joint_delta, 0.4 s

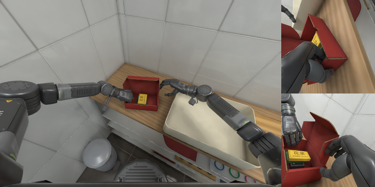R joints 33 44 -43 84 122 -34 -63, 528 -146 926, 23 59 -77, 56 57 60, 39, tips 15 19 124, 21 72 125, 4 74 125, -13 74 121, -27 77 109. L joints 76 34 -109 82 102 -24 -70, 519 92 833, 42 1 -91, 11 99 7, 4, tips 14 -34 124, 20 -53 125, 4 -53 124, -13 -52 122, -28 -51 109. Torso joints 362. Base. Head 0 50. Camera 70 -2 1450, 64 0 -77, 0 -100 0

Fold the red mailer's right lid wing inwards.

R482382566423534502373501t500500500i501503500r500499500l500499500 L459501564462577432338496t505470487i500513495m500505498r501507497l500500500 B500500500
